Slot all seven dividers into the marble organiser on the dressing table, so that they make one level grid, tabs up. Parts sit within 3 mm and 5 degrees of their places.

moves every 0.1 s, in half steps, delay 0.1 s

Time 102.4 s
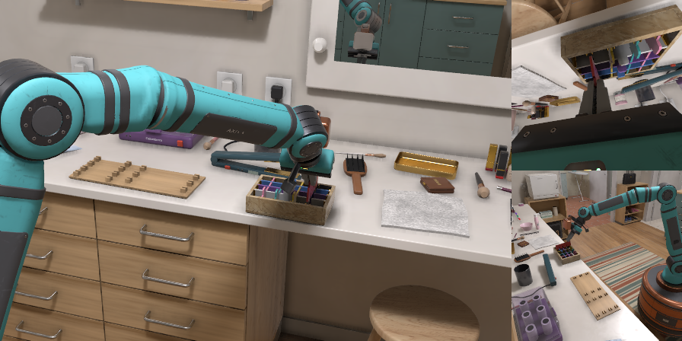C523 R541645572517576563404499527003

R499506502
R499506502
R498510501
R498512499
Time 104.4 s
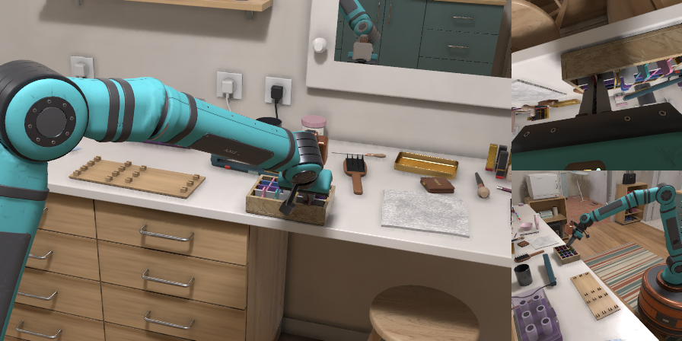C523 R541655572519571568404499527003

hold
hold
hold
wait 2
R498488501
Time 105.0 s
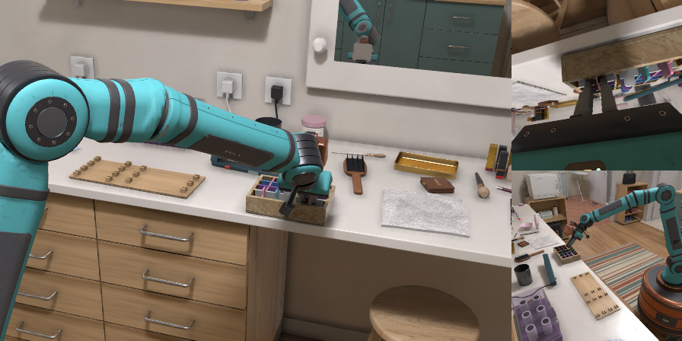C523 R541655572519571568404499527014

R498474499
R496446495
R494422485
R489404470
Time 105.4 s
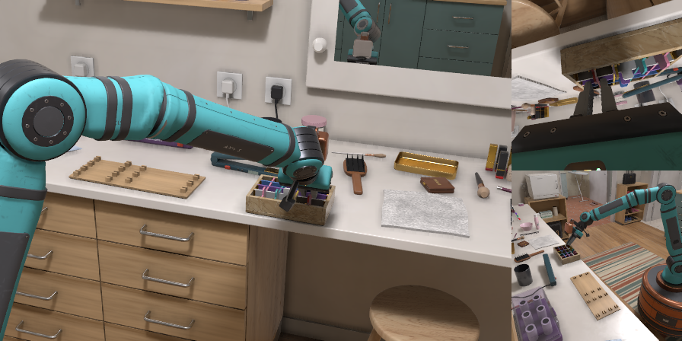C523 R541649571519571568404499527014

R486398456
R483410447
R481432447500500500540
R483458455500500500540
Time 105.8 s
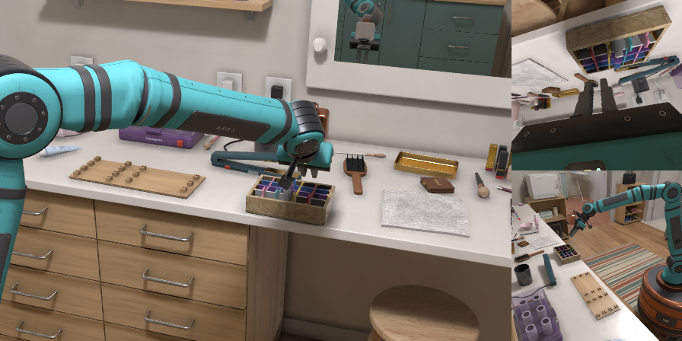C523 R539634564519571568404499527015

R487480468500500500540
R493494481500500500533
hold
hold
